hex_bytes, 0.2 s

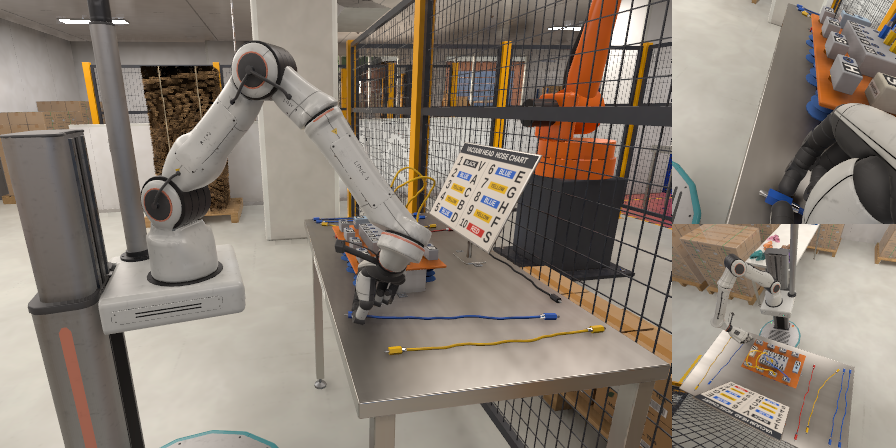R 40 484 859, -29 96 1, 6 1 100, 0, tips 25 50 154, 26 80 156, 9 62 99, -14 58 88, -31 57 80. Base. Camera 1368, 0 28 96, 100 1 0

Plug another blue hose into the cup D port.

8237F57837DA7D37E7FFF80C8187FE8027F380A800800800800800800800800800800800800
